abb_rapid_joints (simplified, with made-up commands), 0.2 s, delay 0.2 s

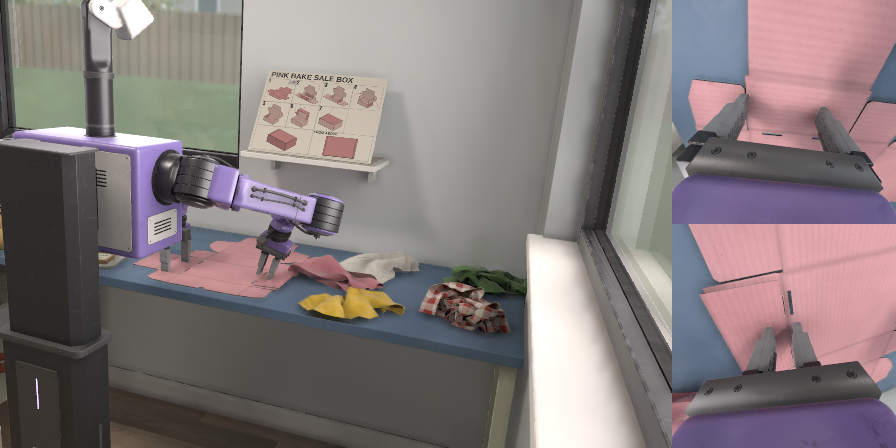R joints 64 60 98 102 -72 -78 58, 484 -220 25, 2 29 -96, -7 96 29, 26. L joints 81 31 76 101 -76 -87 7, 449 73 15, 0 -1 -100, 100 -2 0, 94. Torso joints 756. Base. Camera -1036 -934 629, 92 30 -25, 33 -94 7
T_ROB_R: MoveAbsJ [63.9,59.7,97.6,102.3,-71.8,-78.3,58.1], v10, fine, tool0;
T_ROB_R: g_MoveTo 26.2;
T_ROB_L: MoveAbsJ [80.6,31.3,76.4,100.9,-76.2,-86.6,6.5], v10, fine, tool0;
T_ROB_L: g_MoveTo 93.9;
Set_torso [756.2];
Set_base [0.0,0.0,0.0];

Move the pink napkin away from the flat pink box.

T_ROB_R: MoveAbsJ [54.5,66.5,103.6,95.4,-51.6,-65.1,26.0], v200, fine, tool0;
T_ROB_R: g_MoveTo 11.2;
T_ROB_L: MoveAbsJ [79.3,31.1,75.8,99.7,-77.7,-85.4,6.1], v40, fine, tool0;
T_ROB_L: g_MoveTo 94.0;
Set_torso [754.7];
Set_base [-0.1,0.0,0.0];
